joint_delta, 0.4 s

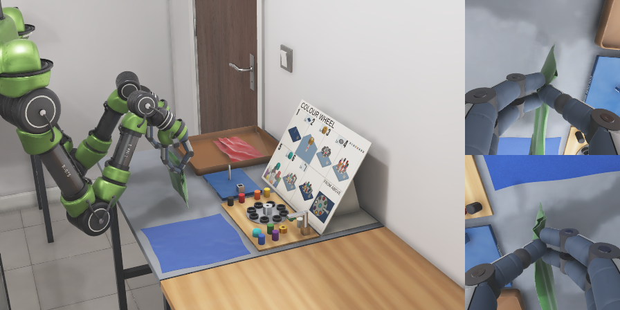R joints -22 14 135 -19 -105 -166, 488 -100 155, 11 0 -99, -99 7 -11, 0, tips 0 -5 142, 12 6 145, -12 5 145. L joints -22 14 135 -17 -104 -168, 491 94 155, 11 0 -99, 99 2 11, 0, tips 0 5 142, 12 -6 145, -12 -6 145. Torso joints 507. Base. Camera 15 -1817 972, 32 86 -40, 93 -36 -2

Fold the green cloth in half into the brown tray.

R506532497495543483500t500512494i500489495m500491496 L501529498479541494500t500490495i500510496m500510496 B500500500
